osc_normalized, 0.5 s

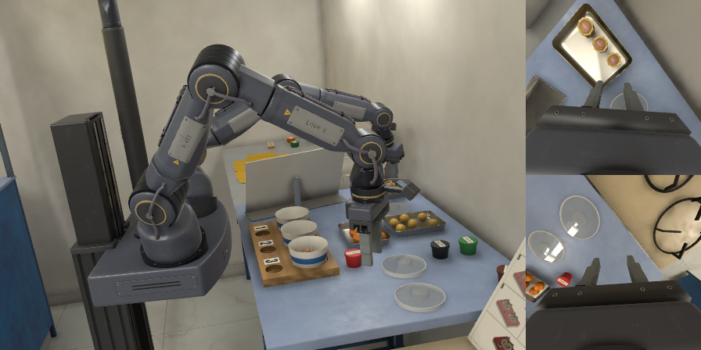R 502 -318 991, 1 1 -100, -50 -86 -1, 49. L 686 325 932, 13 18 -98, 77 -63 -2, 38. Base. Camera 329 -1271 1472, -3 96 -29, 99 0 -11

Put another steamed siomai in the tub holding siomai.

[0.000, 0.002, 0.001, 0.000, 0.000, 0.000, 0.10, 0.141, 0.210, -0.020, 0.010, -0.032, 0.090, 0.31, 0.000, 0.000, 0.000]
